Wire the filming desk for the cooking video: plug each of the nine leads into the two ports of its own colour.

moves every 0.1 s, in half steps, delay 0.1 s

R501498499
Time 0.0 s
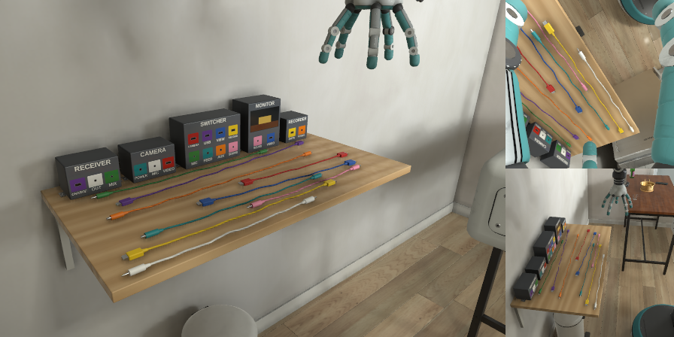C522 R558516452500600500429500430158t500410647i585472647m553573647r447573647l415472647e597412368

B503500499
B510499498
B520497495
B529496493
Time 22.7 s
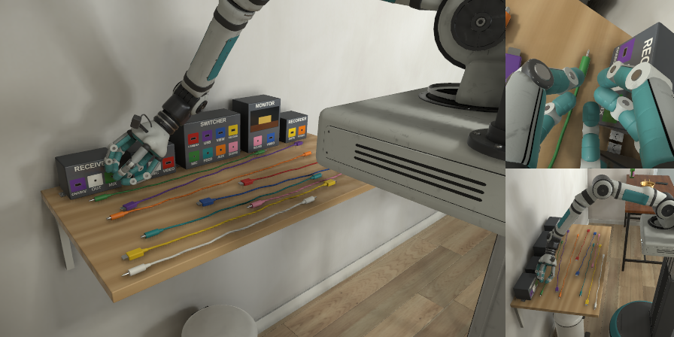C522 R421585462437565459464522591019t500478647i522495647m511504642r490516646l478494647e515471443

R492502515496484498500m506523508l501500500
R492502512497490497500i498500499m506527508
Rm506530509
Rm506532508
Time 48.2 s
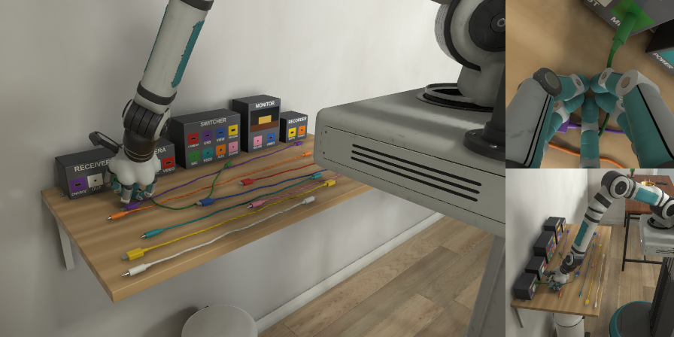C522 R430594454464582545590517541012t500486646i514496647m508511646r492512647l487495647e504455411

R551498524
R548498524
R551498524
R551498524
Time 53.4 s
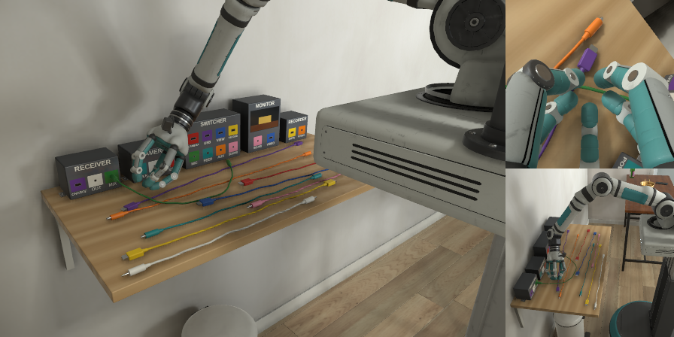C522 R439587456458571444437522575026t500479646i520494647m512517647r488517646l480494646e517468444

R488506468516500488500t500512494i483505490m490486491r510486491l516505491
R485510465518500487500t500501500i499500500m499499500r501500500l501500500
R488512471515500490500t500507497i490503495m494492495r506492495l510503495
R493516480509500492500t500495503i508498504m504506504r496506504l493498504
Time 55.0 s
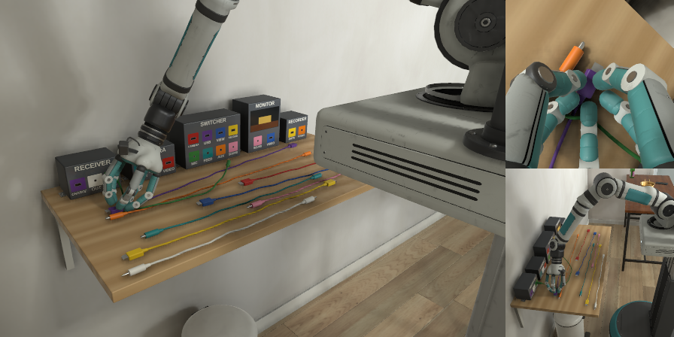C522 R427594442458583464458517589022t500481646i518494646m511515646r488515647l482494646e509464431

R492494491500510500500r500502501l499499501
R500486497499504501500t500498500i502499500m502502500r499503501l497499501
R511478506497502505500
R519474515494500508500
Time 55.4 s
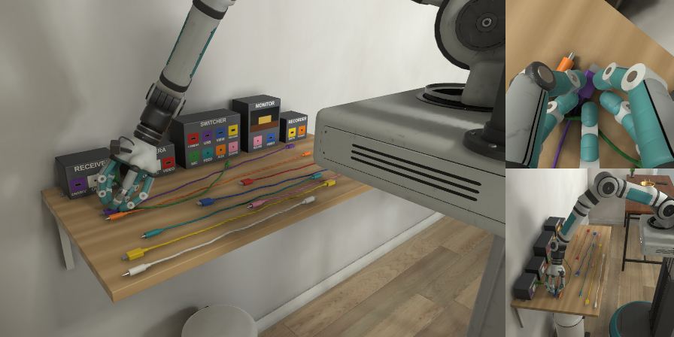C522 R425593440455583466463517591024t500480646i519494646m511516646r488517647l480494647e509462429

R527478524491500514500r500500499l500500499
R531482529486500518500
R528486526486500518500
R520490520491500514500
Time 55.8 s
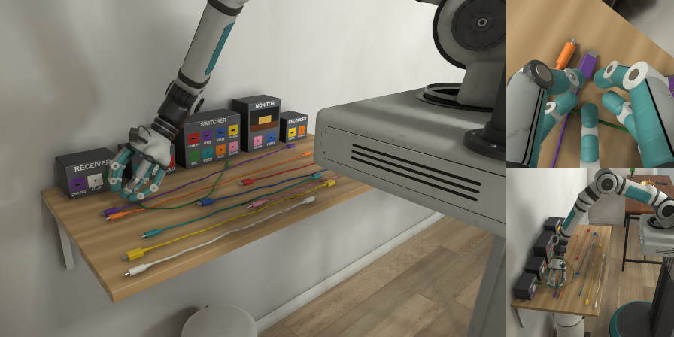C522 R430588446447575460461521590026t500479646i520493646m513517646r487517647l480493646e513460434

R511494509495500507500
hold
hold
R504498499
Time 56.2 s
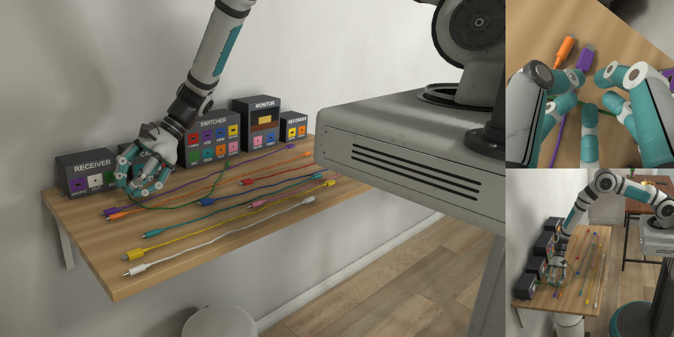C522 R431587447444571458461522589026t500479646i520493646m513517646r488517647l480493646e515461437

hold
R503494500
R503492500499498501500
R504492502499496501500
R504492504501494501500
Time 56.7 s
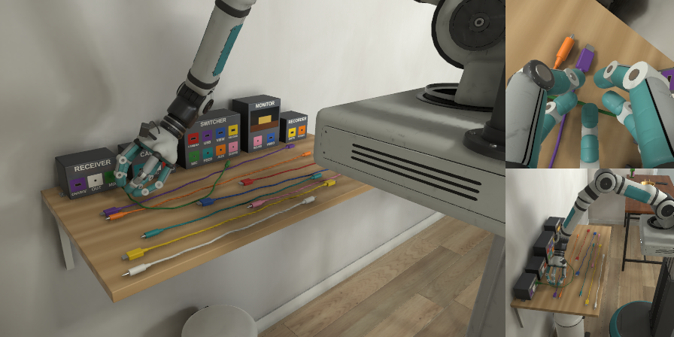C522 R432587447444571457460522589026t500479646i520493646m513517646r488517647l480493646e515460437

R503492503501490501500
R501496504500490500500
R503502503500490500500
R501504501500492500500
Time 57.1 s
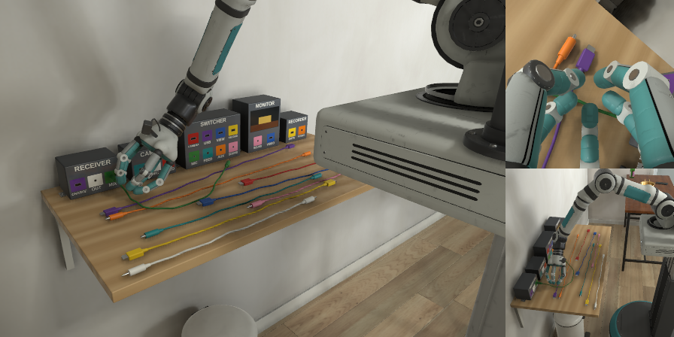C522 R432586448446571454455522586026t500479646i520493646m513517646r488517647l480493646e515462438

R501504499
R501504499500498500500
hold
hold
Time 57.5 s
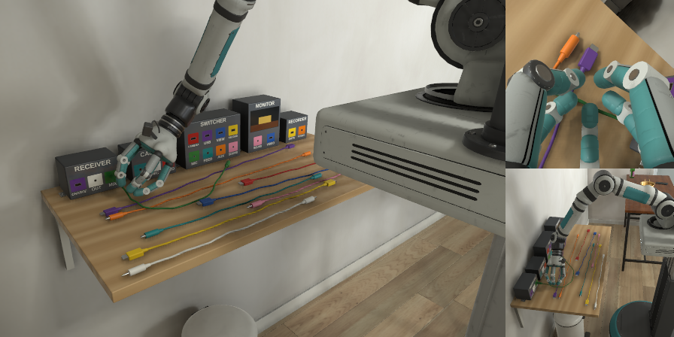C522 R432587448448571452451522584026t500479646i520493646m513517646r488517647l480493646e515464439

hold
R498500494
R492502485
R486506475
R482510471
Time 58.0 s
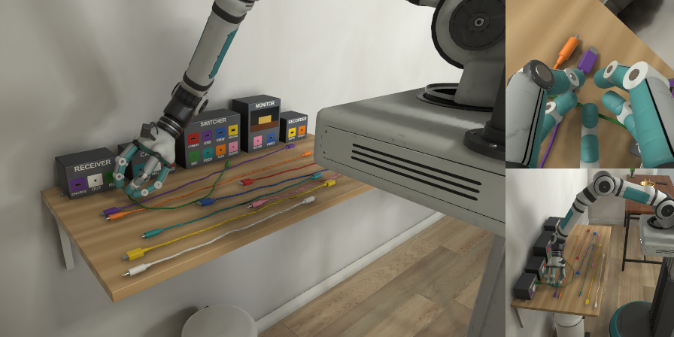C522 R430588447448571452451522584026t500479646i520493646m513517646r488517647l480493646e514464438

R483514472
R486514475
R492514485
R498514494
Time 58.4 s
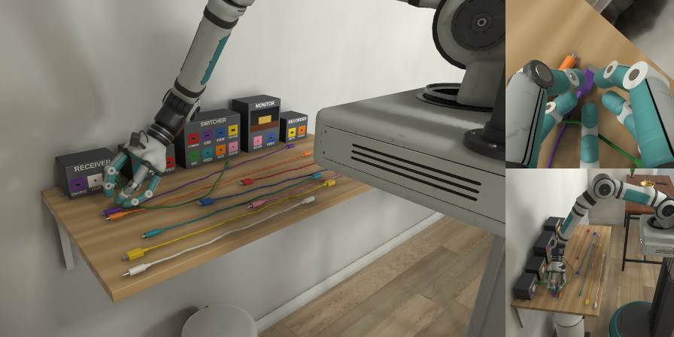C522 R426591441449571452451522584026t500479646i520493646m513517646r488517647l480493646e511466436

R501510499r500499500
R501508499t500501500m499499500r500498500l501500500
R504508499t500504500i496501500m497496500r502496500l504501500
R504508499r501496500
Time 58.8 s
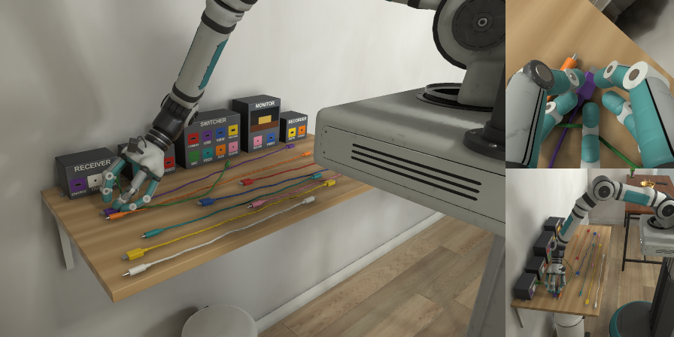C522 R426594441448571452451522585025t500479646i520493646m512517646r489517646l480493646e510468436

R504508499t500504500i496502500m497496500r500496500l503502500
R504506499t500504500i496502500m497496500r500495500l503502500
R506506498t500504500i496502500m497496500r499495501l503503501
R506506498t500504500i496501500m497496500r499495501l503503501
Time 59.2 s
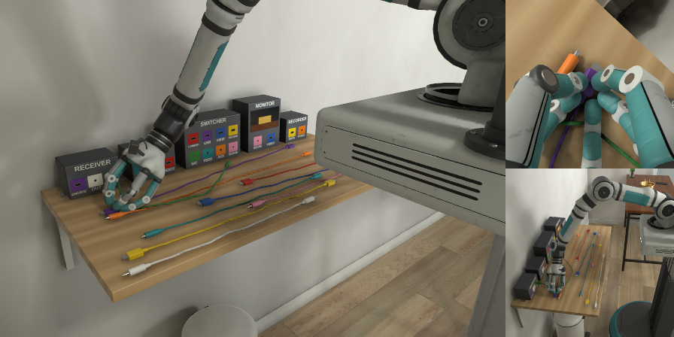C522 R426595441448571452451521585015t500484646i516495646m509513647r494514646l485493646e510469436

R506506498t500504500i496501500m496495499r499494500l503503500
R506506498t500505500i496501500m496495499r500493499l504503500
R506506498t500505500i495502500m495495499r500492499l504503500
Rt500506499i494502499m494494501r500492499l504503500
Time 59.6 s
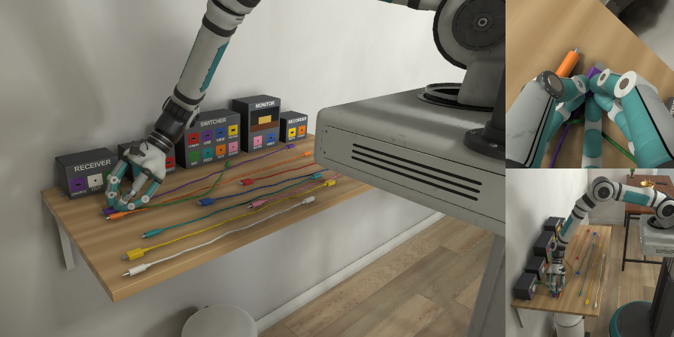C522 R426595442448571452451521585009t500488647i512496647m508509648r496513647l489494647e510470436

Rt500502499i493503500m494493500r497497499l505504501
Ri492503501m493492499l506504502
Ri490504499r497499499l508505500
R503506495i489504497m493493496l503504498
